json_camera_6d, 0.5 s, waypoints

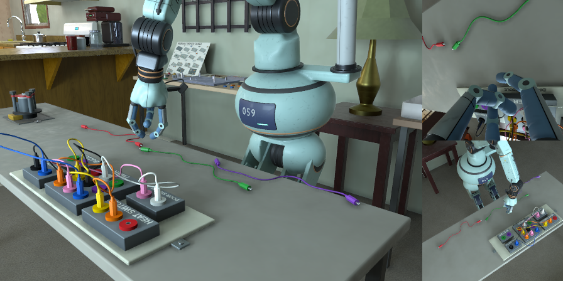R -163 -23 971, -13 84 53, -1 53 -85, 23, tips 0 28 102, 13 8 147, -13 8 147. Base. Camera 1068, -1 -96 -28
{"arm": {"position": [-0.163, -0.023, 0.971], "rotation": [0.992, 0.114, 0.056, -0.013, 0.530, -0.848], "gripper": 0.023, "thumb": [0.000, 0.028, 0.102], "index": [0.013, 0.008, 0.147], "middle": [-0.013, 0.008, 0.147]}, "base": [0.000, 0.000, 0.000]}

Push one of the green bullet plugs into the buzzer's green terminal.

{"arm": {"position": [-0.145, -0.024, 1.035], "rotation": [0.870, -0.061, 0.489, 0.355, 0.765, -0.537], "gripper": 0.023, "thumb": [0.000, 0.028, 0.102], "index": [0.013, 0.008, 0.147], "middle": [-0.013, 0.008, 0.147]}, "base": [0.000, 0.000, 0.000]}
